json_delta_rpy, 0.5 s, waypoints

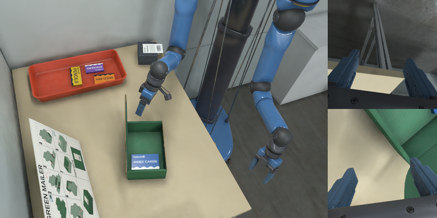R 477 -198 912, 28 -15 -95, 96 10 27, 89. L 471 397 825, 34 0 -94, 47 87 17, 75. Base. Camera 1195 187 1996, -56 -22 -80, -47 88 8

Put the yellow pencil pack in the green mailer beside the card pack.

{"right": {"position": {"x": -59.3, "y": -107.0, "z": -5.3}, "rotation": {"roll": 0.5, "pitch": -0.4, "yaw": -17.2}, "grip": 0.98}, "left": {"position": {"x": 0.0, "y": -0.2, "z": 0.1}}, "base": {"forward": -0.1, "left": 0.1, "turn_left": 0.0}}
